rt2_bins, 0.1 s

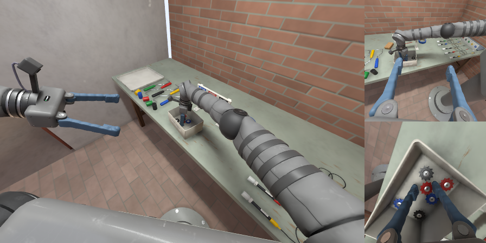R 646 91 21, 0 9 -100, 100 -4 0, 40. L 331 251 371, 43 -78 -46, -89 -45 -7, 124. Camera 98 12 625, 67 10 -74, 15 -99 0

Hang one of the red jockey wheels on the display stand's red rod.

0 128 128 128 128 128 128 173 128 128 128 128 128 128 0
